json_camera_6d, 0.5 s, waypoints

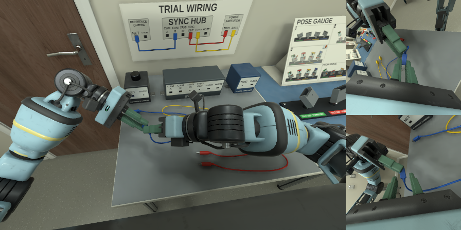R -59 44 403, -80 11 58, 59 14 79, 32. L -93 30 421, 80 54 27, -60 74 30, 11. Base. Head -8 50. Camera 460, 0 -64 -77
{"right": {"position": [-0.059, 0.044, 0.403], "rotation": [-0.006, -0.984, 0.181, 0.595, 0.142, 0.791], "gripper": 0.032}, "left": {"position": [-0.093, 0.030, 0.421], "rotation": [0.035, 0.403, -0.915, -0.603, 0.738, 0.302], "gripper": 0.011}, "base": [0.000, 0.000, 0.000], "head": [-0.136, 0.880]}

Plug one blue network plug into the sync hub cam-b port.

{"right": {"position": [-0.072, 0.047, 0.412], "rotation": [-0.005, -0.982, 0.188, 0.594, 0.148, 0.791], "gripper": 0.032}, "left": {"position": [-0.093, 0.030, 0.422], "rotation": [0.035, 0.402, -0.915, -0.603, 0.739, 0.302], "gripper": 0.000}, "base": [-0.001, -0.001, 0.000], "head": [-0.148, 0.876]}
